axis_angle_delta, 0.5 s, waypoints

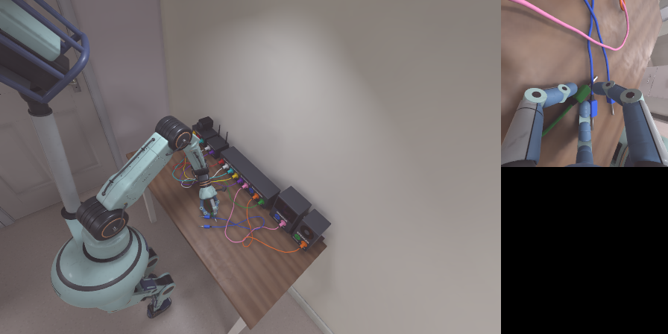R 401 -78 821, -14 -67 -73, -93 -16 33, 27, tips 0 -21 146, 19 11 147, -19 11 147. Base. Camera -31 -554 1889, 56 41 -72, 72 -67 18

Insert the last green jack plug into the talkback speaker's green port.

position: -0.1 0.0 -0.4; rotation: -0.38 -0.86 0.33 0.1; gripper: 0.0; thumb: 0.0 2.0 -0.8; index: -2.5 -1.4 -1.2; middle: 2.6 -1.5 -1.4
base: 0.0 0.0 0.0
